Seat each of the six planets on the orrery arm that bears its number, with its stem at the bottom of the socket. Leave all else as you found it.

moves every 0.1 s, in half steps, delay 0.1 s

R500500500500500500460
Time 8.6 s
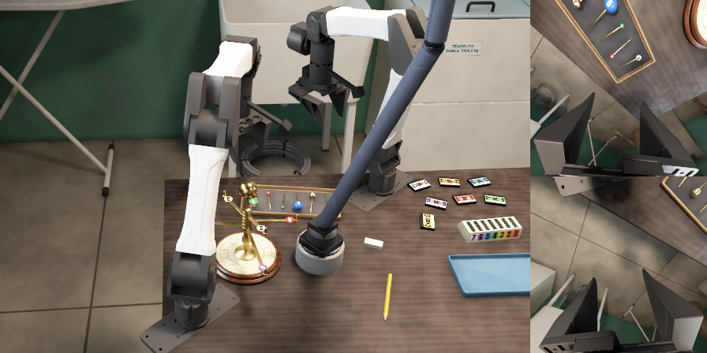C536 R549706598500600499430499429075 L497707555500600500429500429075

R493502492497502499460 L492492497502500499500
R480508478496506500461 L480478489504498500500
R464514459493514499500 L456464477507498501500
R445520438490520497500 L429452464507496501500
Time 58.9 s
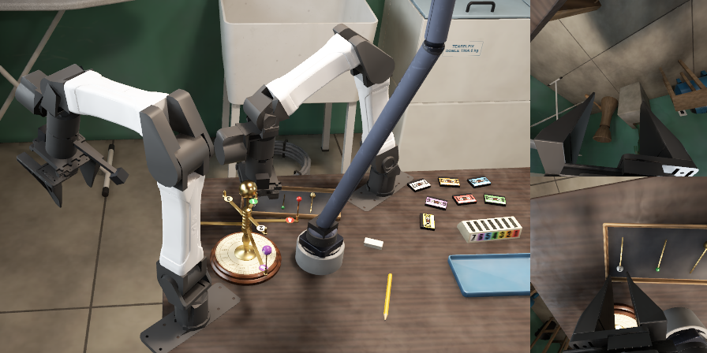C536 R501723538495600499598505521025 L414695501481596519445506416075

R509524505522492502500
hold
R505512502508498499500
hold
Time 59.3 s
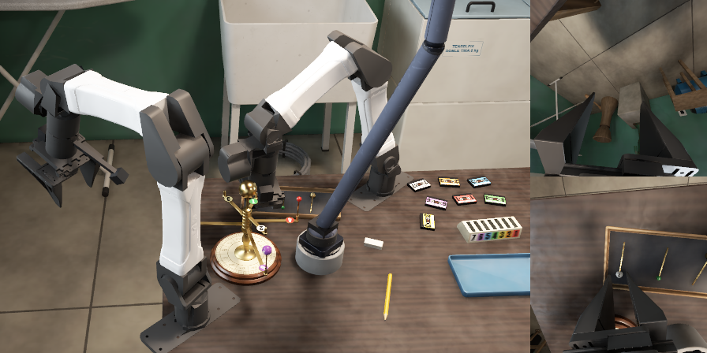C536 R502726539494599511597503526025 L414695501481596519445506416075

hold
hold
R502514495499496498500
R503522490498494496500
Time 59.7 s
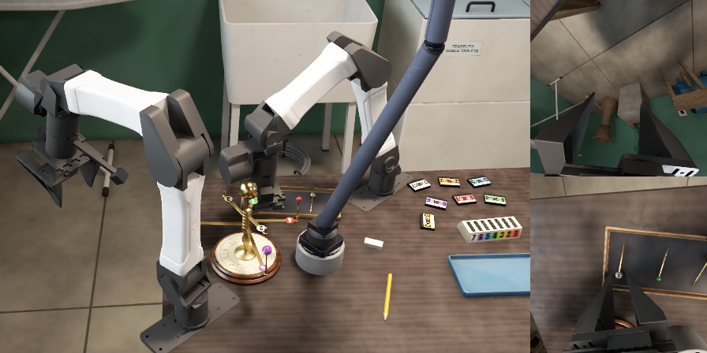C536 R502726539494599512596503527025 L414695501481596519445506416075

R504530490498494496500
R505534491
R505530496
hold
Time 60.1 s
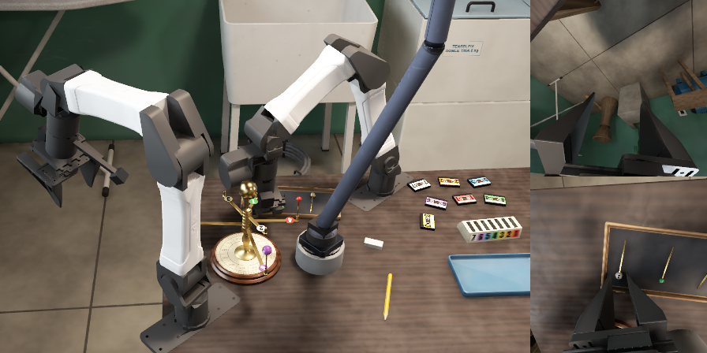C536 R502730538494599511596503529025 L414695501481596519445506416075

R503516497
hold
R506512498499498498497
hold
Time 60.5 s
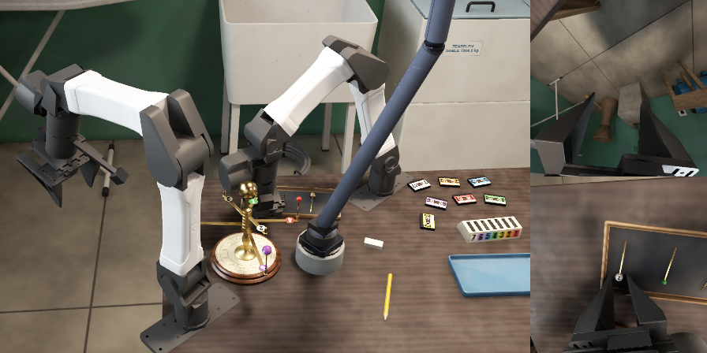C536 R502731538494599510596503529024 L414695501481596519445506416075

R506512498501498497497
hold
R506512498499498498497
hold
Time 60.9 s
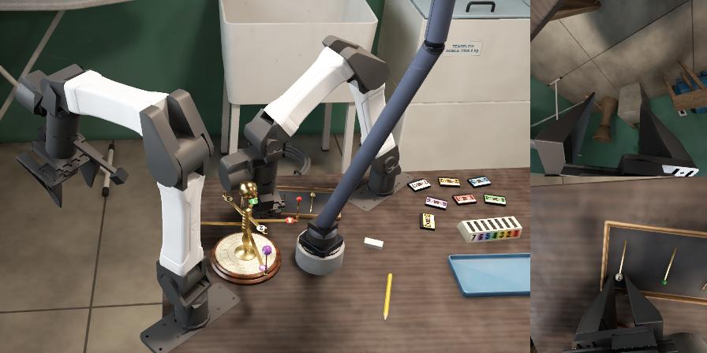C536 R502731538494599511596503529019 L414695501481596519445506416075

R506512498499498498497
hold
R506512498499498498497
hold
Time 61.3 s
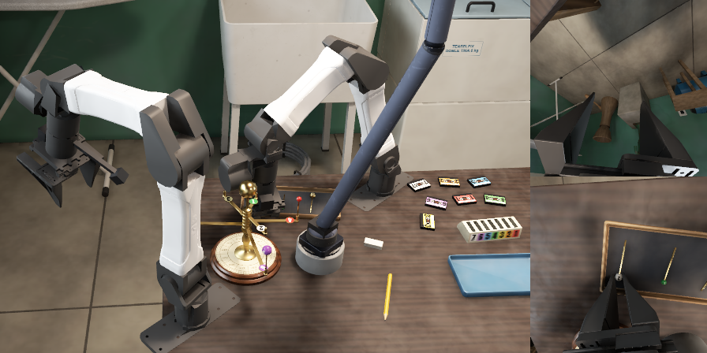C536 R502731538494599511596503529011 L414695501481596519445506416075

R506512498499498498497
hold
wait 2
R495494498495492498500
R487476499488486498500
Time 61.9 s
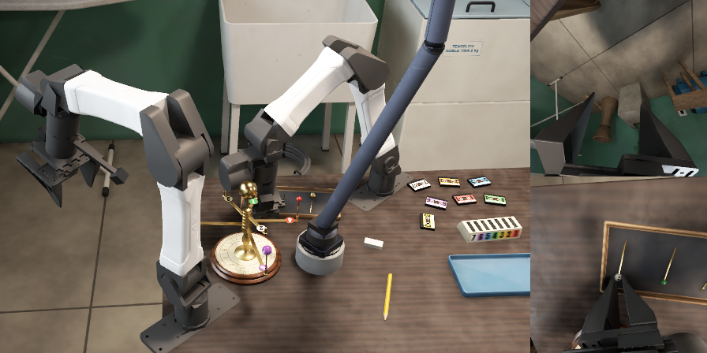C536 R502730538494599511596503529010 L414695501481596519445506416075

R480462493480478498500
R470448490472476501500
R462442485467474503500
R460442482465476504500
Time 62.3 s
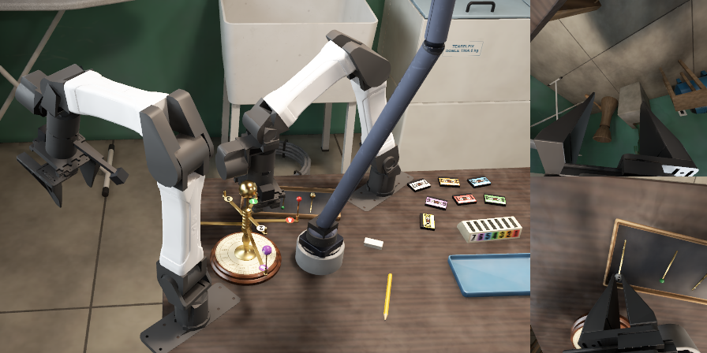C536 R500727538497600502592502538010 L414695501481596519445506416075

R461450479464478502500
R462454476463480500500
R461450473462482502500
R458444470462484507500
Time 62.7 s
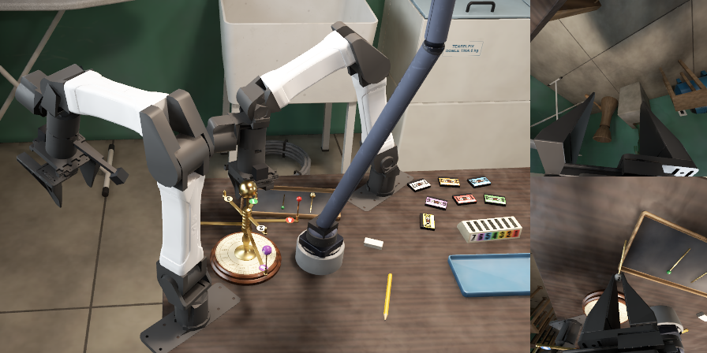C536 R494719534498598479586512550010 L414695501481596519445506416075

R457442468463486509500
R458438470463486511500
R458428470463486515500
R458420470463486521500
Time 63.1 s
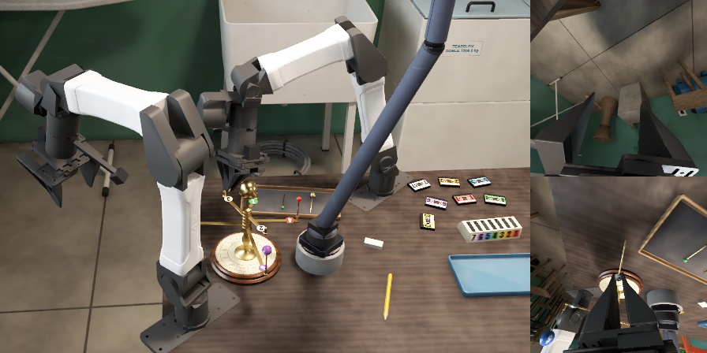C536 R487709529495591458580529552010 L414695501481596519445506416075

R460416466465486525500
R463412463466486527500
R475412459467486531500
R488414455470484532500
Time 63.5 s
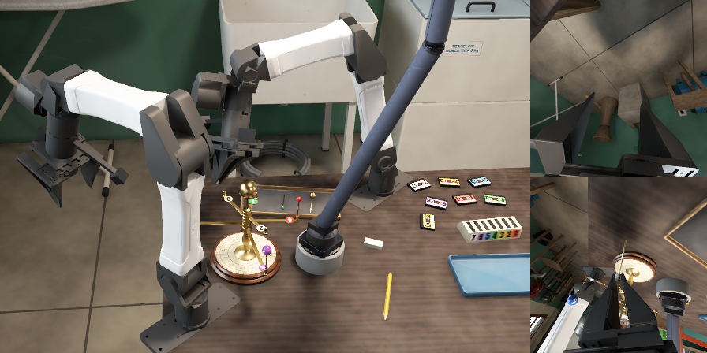C536 R481698523490580441572547551010 L414695501481596519445506416075

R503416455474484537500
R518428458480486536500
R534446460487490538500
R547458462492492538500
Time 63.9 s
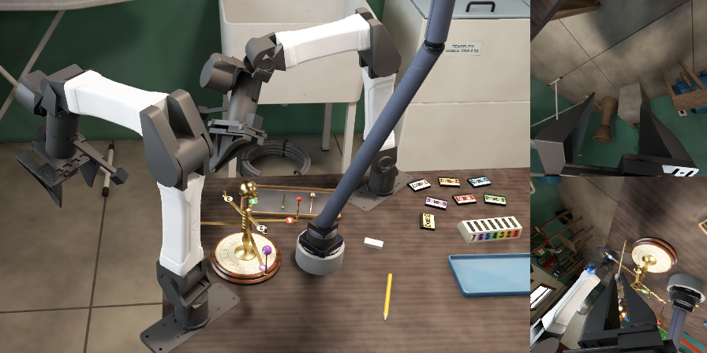C536 R481687517481569430559564548010 L414695501481596519445506416075

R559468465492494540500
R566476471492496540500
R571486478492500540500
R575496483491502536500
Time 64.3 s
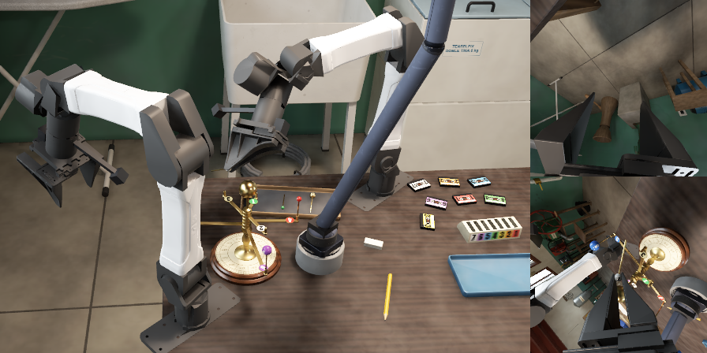C536 R491681510468559426539579547010 L414695501481596519445506416075

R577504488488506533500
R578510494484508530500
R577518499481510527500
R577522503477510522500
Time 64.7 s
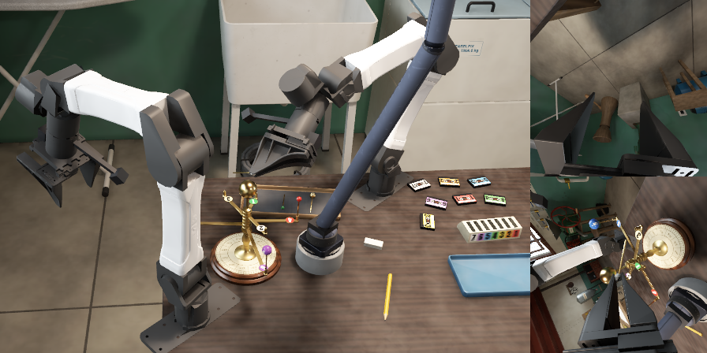C536 R502681508457548424526587541010 L414695501481596519445506416075

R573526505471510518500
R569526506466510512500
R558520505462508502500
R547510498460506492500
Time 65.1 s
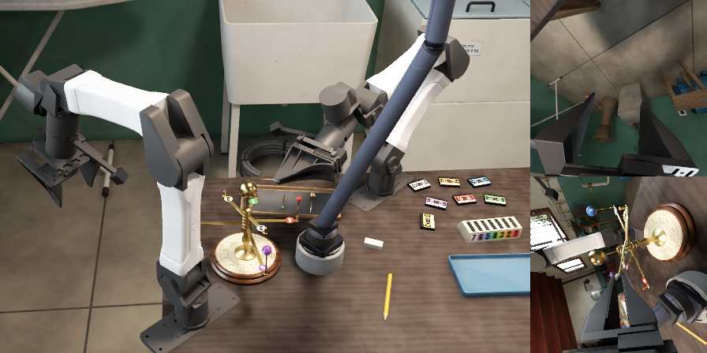C536 R516685509446529421518596523010 L414695501481596519445506416075

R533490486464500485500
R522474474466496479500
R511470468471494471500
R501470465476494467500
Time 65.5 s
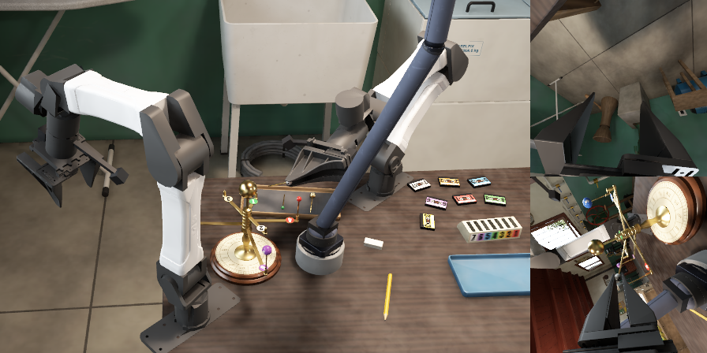C536 R521685507448518416527596503010 L414695501481596519445506416075

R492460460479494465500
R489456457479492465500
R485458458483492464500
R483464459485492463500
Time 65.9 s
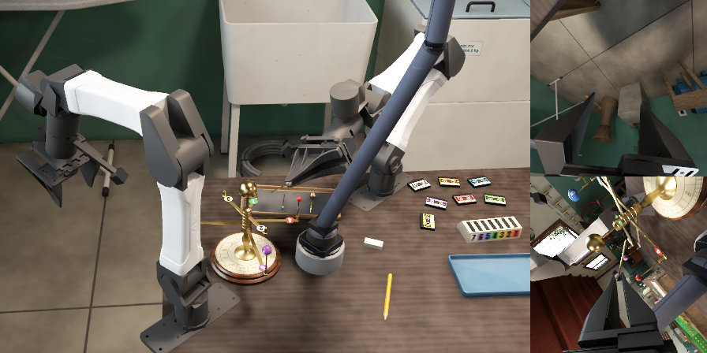C536 R520680502453517413544590494010 L414695501481596519445506416075

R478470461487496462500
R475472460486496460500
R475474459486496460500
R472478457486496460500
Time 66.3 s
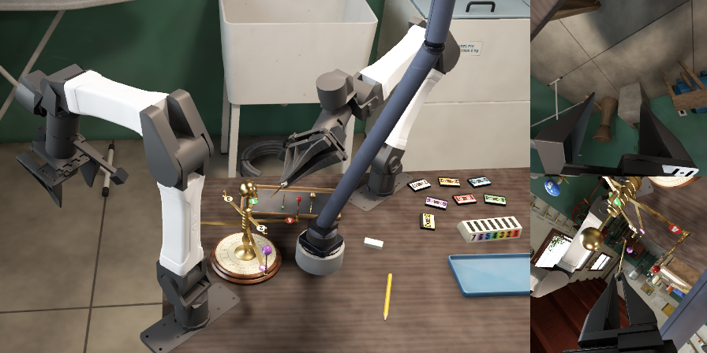C536 R517675495461519410563577489010 L414695501481596519445506416075

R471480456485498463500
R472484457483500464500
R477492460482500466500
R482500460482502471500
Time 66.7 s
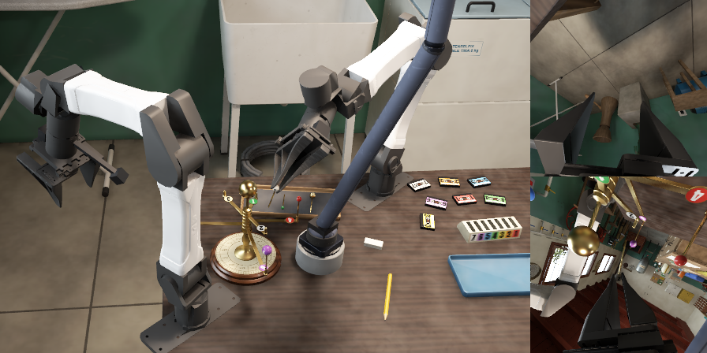C536 R513673488466519408578560484010 L414695501481596519445506416075

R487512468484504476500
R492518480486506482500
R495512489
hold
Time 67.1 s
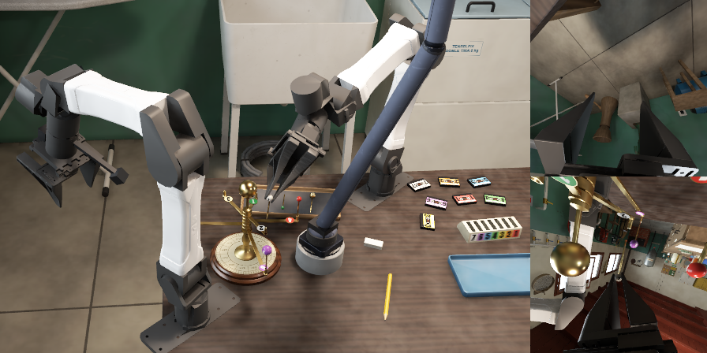C536 R510674483467516407586545477010 L414695501481596519445506416075

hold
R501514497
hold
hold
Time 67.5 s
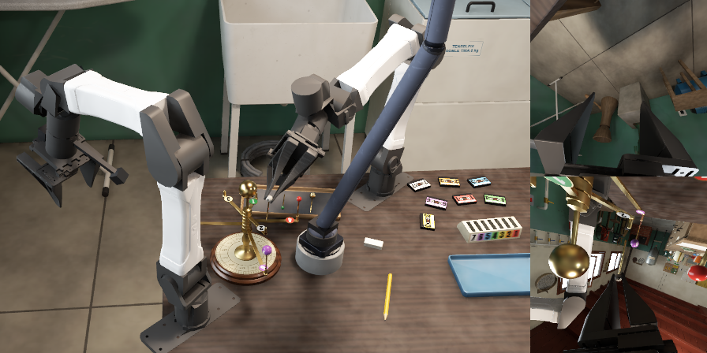C536 R510675482466515407586544476010 L414695501481596519445506416075

hold
R497516499500502496500
R496520500500504494500
R496522500499506492500
R496520500
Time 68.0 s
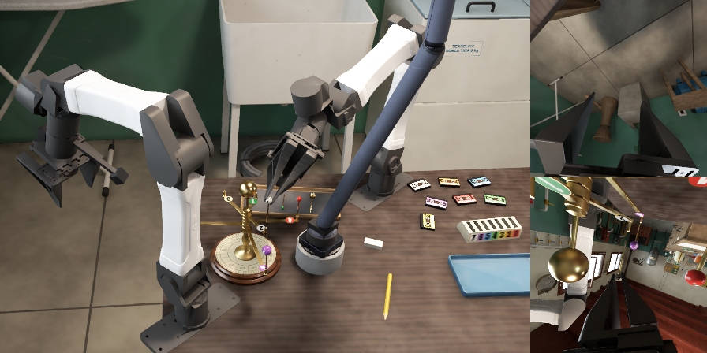C536 R510676483466515407587543475010 L414695501481596519445506416075

hold
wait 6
R499506498
R498506496499500498500
R497510497501500497500
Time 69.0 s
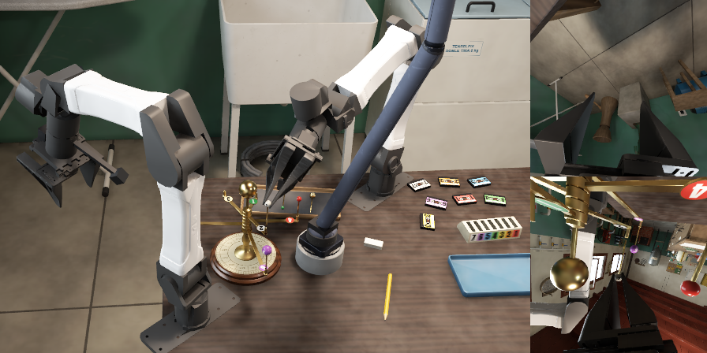C536 R510678483465516408587541474010 L414695501481596519445506416075

R497514497
R498516494500500496500
R500518494501500493500
R498524496503500492500
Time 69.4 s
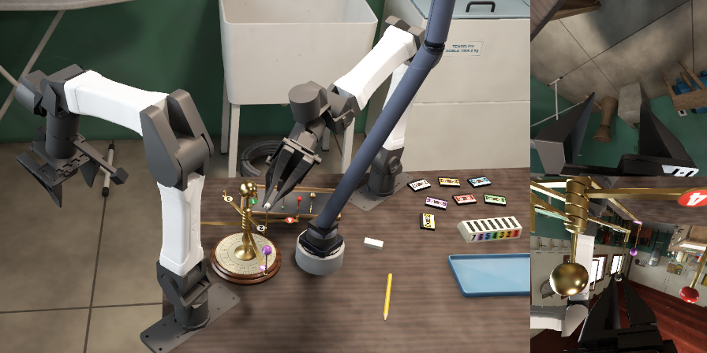C536 R509679482465517408588540474010 L414695501481596519445506416075

R498524496
R501520497502500495500
hold
hold
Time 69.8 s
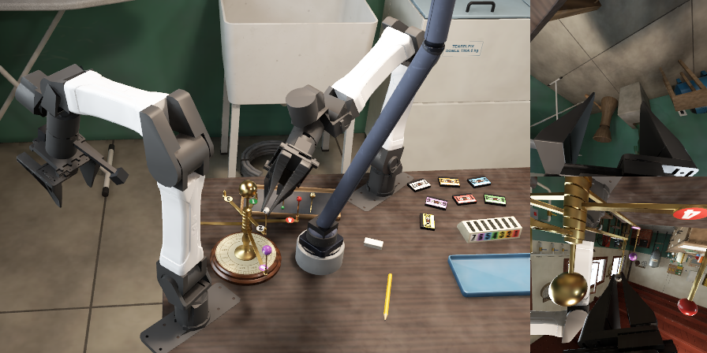C536 R509682482465519408589538474010 L414695501481596519445506416075

hold
hold
R500510500501500497513
R500508500
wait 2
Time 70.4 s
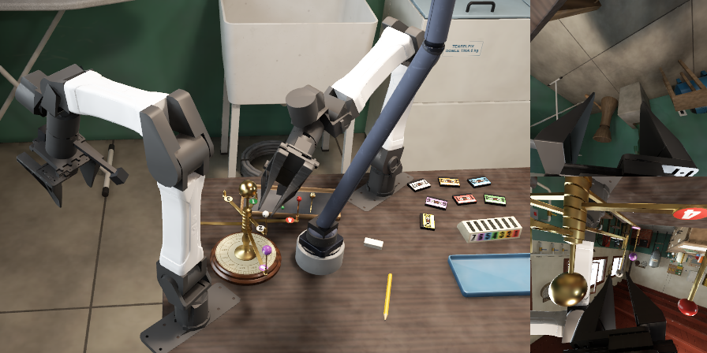C536 R509682482465519408589538474023 L414695501481596519445506416075

hold
hold
hold
hold
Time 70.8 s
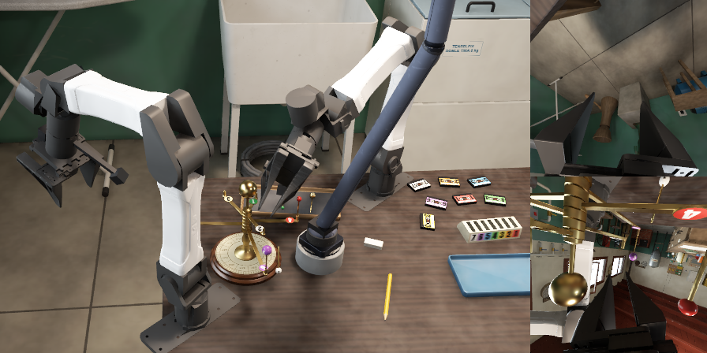C536 R509682482465519408589538474023 L414695501481596519445506416075

hold
hold
hold
hold
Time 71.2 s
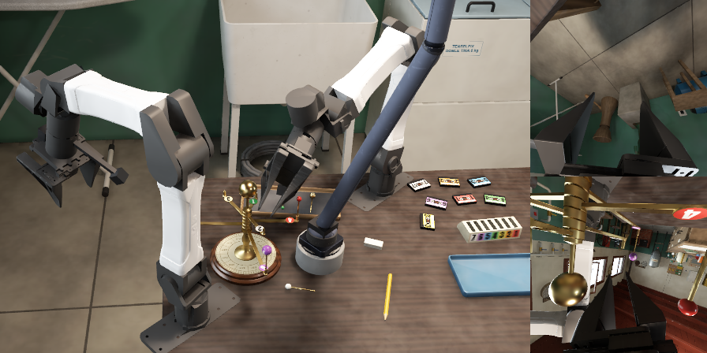C536 R509682482465519408589538474023 L414695501481596519445506416075

hold
hold
R512496513495494493500 L521500509501510497460
R523486530489490489500 L542502518500520496460
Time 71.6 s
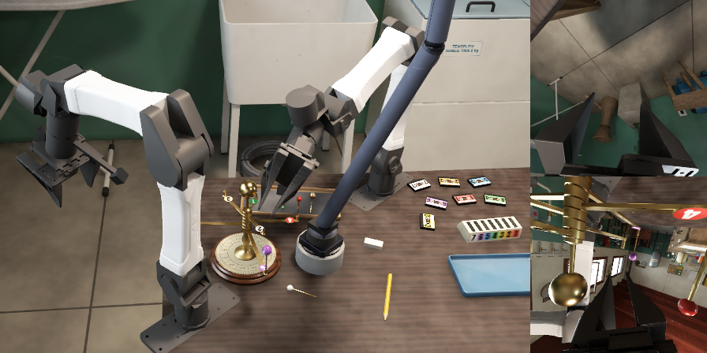C536 R509682482465519408589538474023 L414695501481596519445506416075

R540474557484488481500 L566508536501530491466
R556468581482490473500 L582512553501538487500
R571468594484494466500 L588506563503544486500
R578474598487500462500 L592496566504546488500
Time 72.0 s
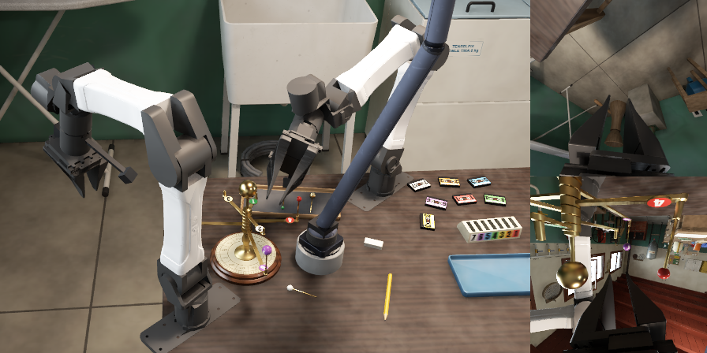C536 R514677489472514405593529477023 L422697507488597521434508425028

R578488591492506458500 L597492562504546488500
R569500584495512457500 L600490561503544486500
R553502578498516458500 L602488556503544486500
R538500573499520461500 L605486550503544486500
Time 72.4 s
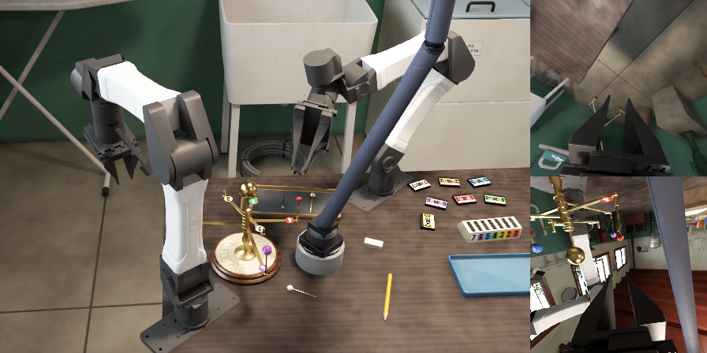C536 R524672503473512404596510474023 L436696516499597525420514442028

R523500566503522464500 L611482544503546486500
R510498561506524467500 L615480538506546487500
R495496558509526468500 L617474528508546488500
R487500559511530468500 L619470516508544488500
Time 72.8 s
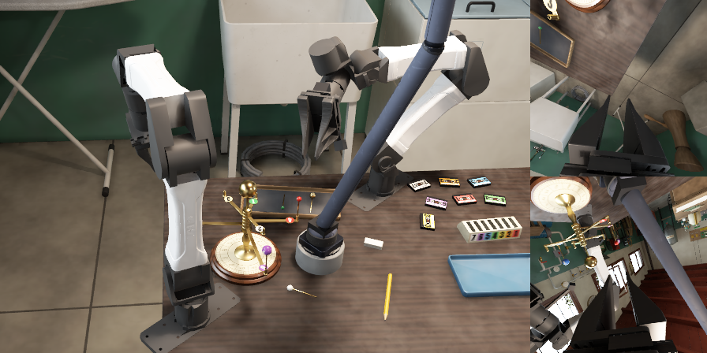C536 R530674515465520408592489463023 L454694524513596525409522465028

R480502562511530469500 L619464506510544487500
R474508564512530467500 L618456499513544488500
R473510567512528467500 L616448488514544488500
R475510566512528467500 L613442480516544487500
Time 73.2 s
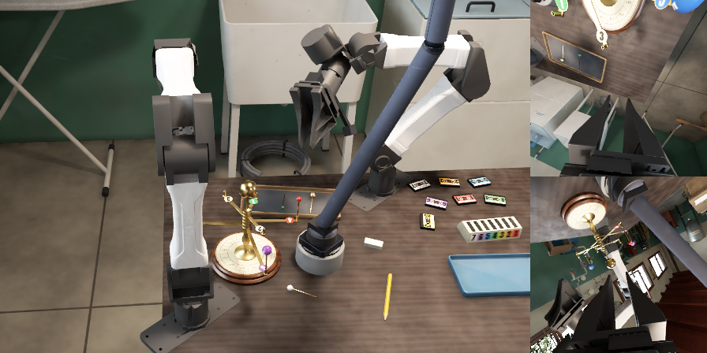C536 R528675526456535418579473446023 L476689527528593523405530493028

R476512568512526467500 L608438467518542486500
R476514568512526465500 L601438457518542486500
R476520568511526463500 L594436445518542486500
R477524565511524463500 L585438439519542488500
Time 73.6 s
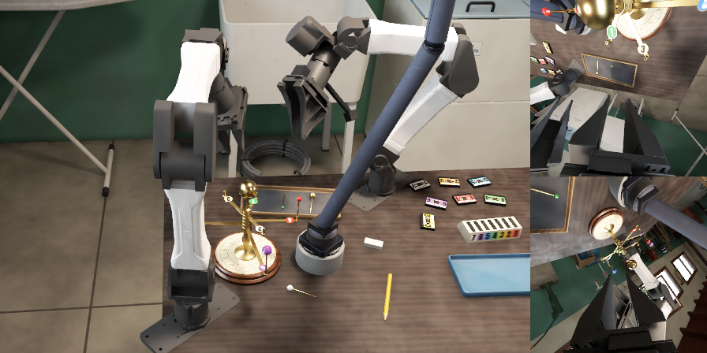C536 R524678537453550427564462433023 L494681522541588523409537520028

R478528563511524463500 L574442431520542490500
R480530562511522463500 L566446424520542490500
R484536561511524463500 L556460415519542492500
R485540560510524461500 L546472410516544498500
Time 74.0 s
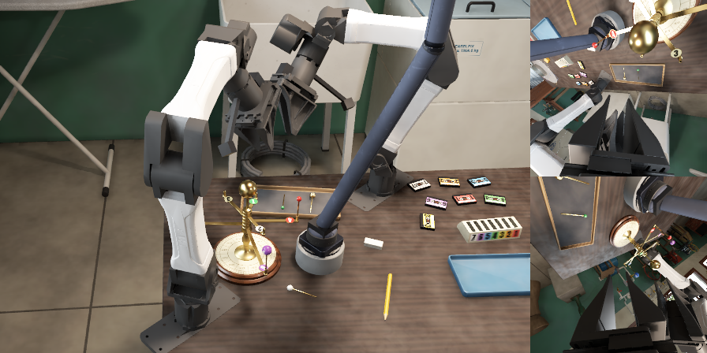C536 R520683548456564437544454423023 L507672512551584520419539544028

R488544557510524461500 L538486407515544500500
R490546554511526463500 L530498408513544506500
R488548550514526464500 L522508411510544509500
R487548548514526466500 L514516419510544513500
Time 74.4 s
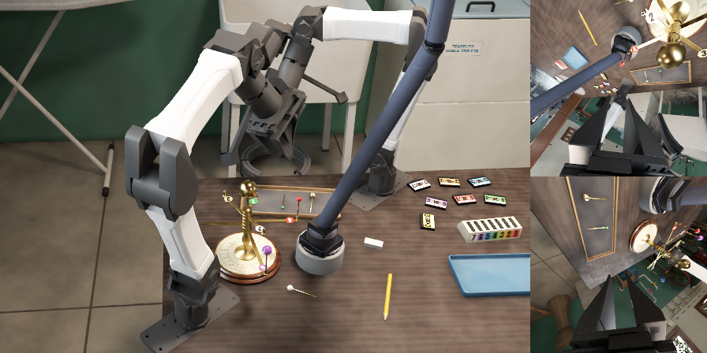C536 R518689556463575445526451417023 L514668499557581516432535565028

R492554544514528464500 L507526428511544517500
R498560542514528464500 L504534436513542521500
R499560539514530464500 L502540445513540523500
R499560539514530466500 L502542452513540523500
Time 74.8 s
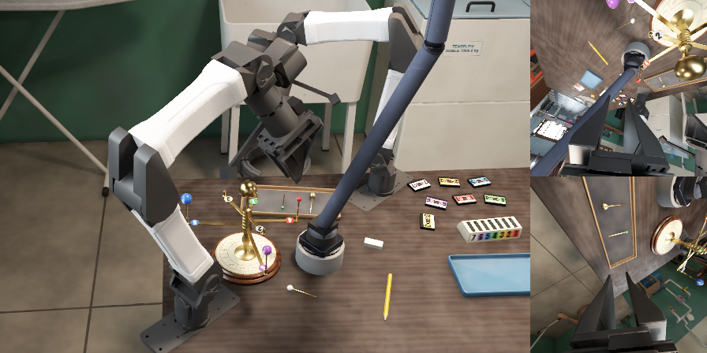C536 R517698563472585456503455411023 L517671486554584507449526582028

R497556540517530467500 L501546461512540525500
R495550541518530471500 L501550465513540527500
R499544541516528470500 L501554470512538530500
R503536540514526471500 L500556474513538532500
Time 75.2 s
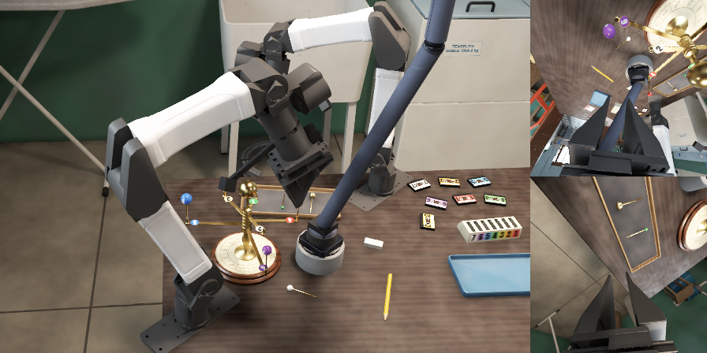C536 R516708570484594469478466408023 L517679477541591502469512594028

R502526536512522476500 L501556480515536531500
R501516528508516482500 L500554483515536531500
R499508518504510490500 L499554487515536531500
L500554489515536533500
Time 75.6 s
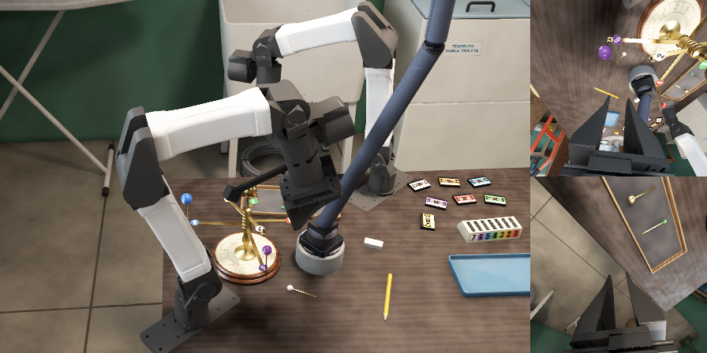C536 R517714575494597477463477410023 L517687473525597503488500599028

R499502507 L499554492514534535500
L500556494514532535500
L499556498514530535500
L498556501512530536500
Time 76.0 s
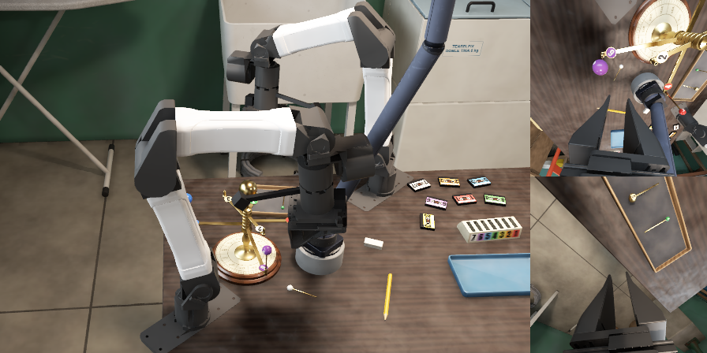C536 R517714576496597478461478411023 L517695472510599507506492600028

L498558505511530539500
L497558508510528541500
L497560510508526542500
L496560512507522543500
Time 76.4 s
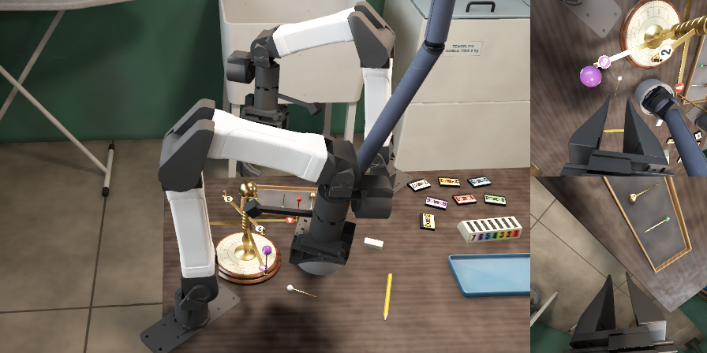C536 R517714576496597477461478411023 L517704472491599515524488596028

L493564516505518543500
L491564521501516545500
L492564523498512544500
L496558521496510538500
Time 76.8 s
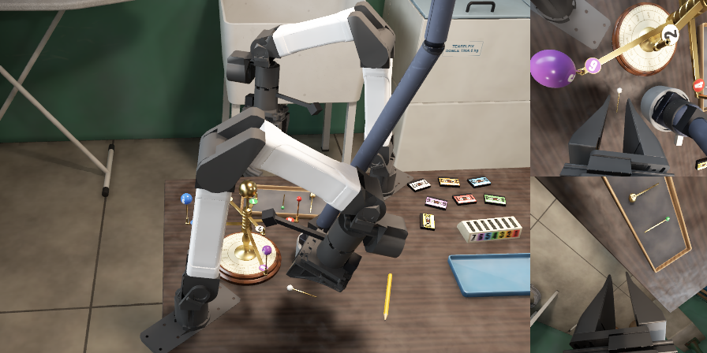C536 R517714576496597477461478411023 L517715475467592521538493592028

L493546520495504530500
L496532517496502521500
L499520513
hold
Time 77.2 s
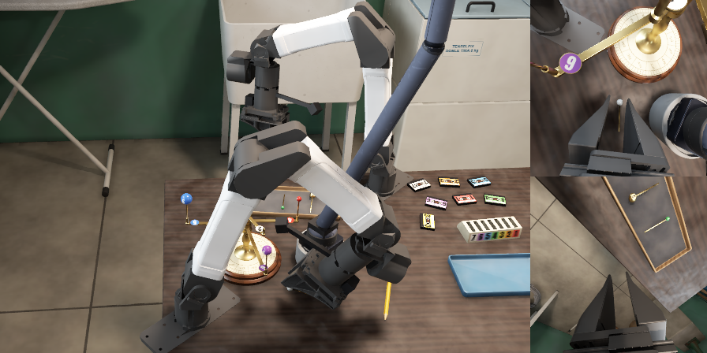C536 R517714576496597477461478411023 L515723477450584519542504591028

hold
hold
hold
L510508504507502506500
L514514503511504511500
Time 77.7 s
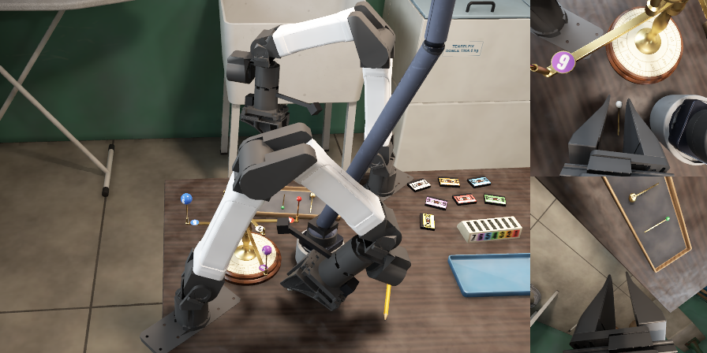C536 R517714576496597478461478411023 L515724478449584519542505590028

L510524503511504511500
L503530501
L503528501
L500524500
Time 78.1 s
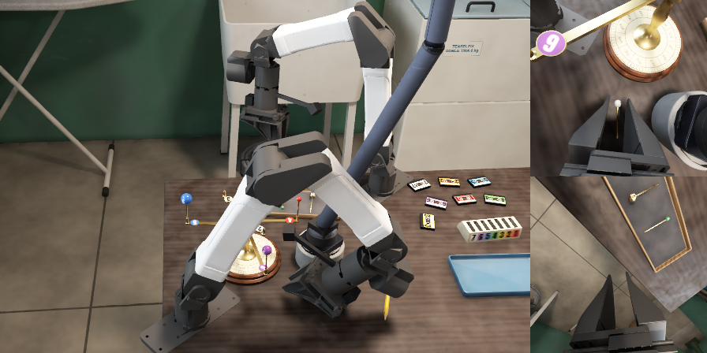C536 R517714576496597478461478411023 L516728478445580524543503590028

hold
hold
hold
L496506500501502502497
hold
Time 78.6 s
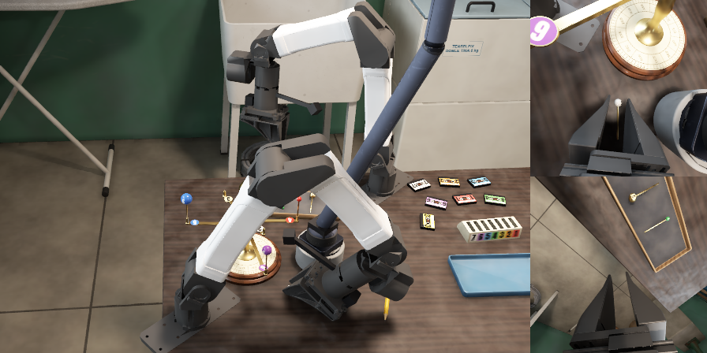C536 R517714576496597478461478411023 L516730478445580524543503590028

L496506500501502502497
hold
L498506501501502502497
hold
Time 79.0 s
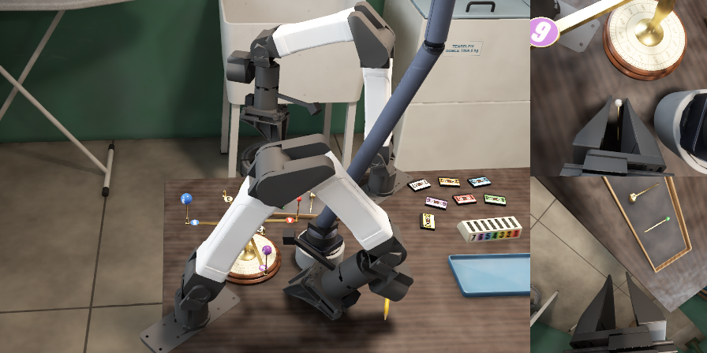C536 R517714576496597478461478411023 L516730478445580524544503590022

L498506501501502502497
hold
L498506501501502502497
hold
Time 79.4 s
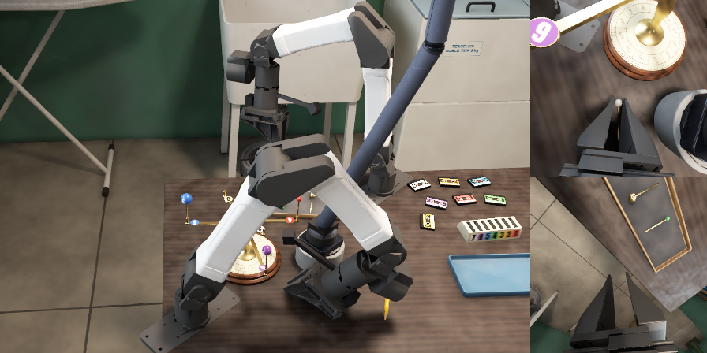C536 R517714576496597478461478411023 L516730478445580524543503590016

L498506501501502502497
hold
L498506501501502502497
hold
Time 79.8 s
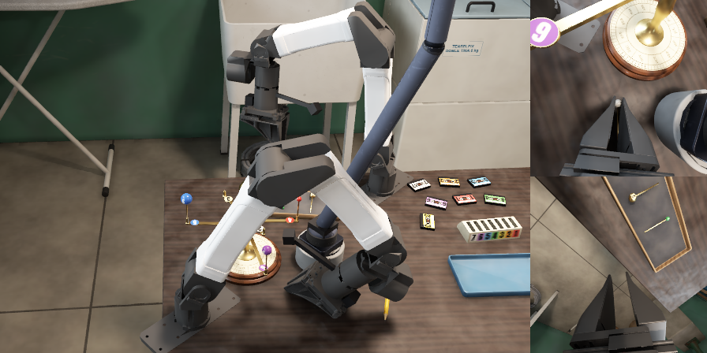C536 R517714576496597478461478411023 L516730478445580524543503590011

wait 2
L507482501506504498500
L516456502510506494500
L526424507517512484500
L536402514523516471500
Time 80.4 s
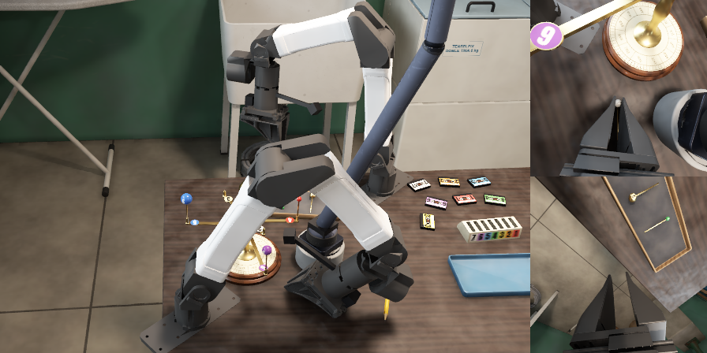C536 R517714576496597478461478411023 L516728478445579526545502589011

L532392520527520465500
L525392524526522463500
L513392527526522463500
L506394530526520463500
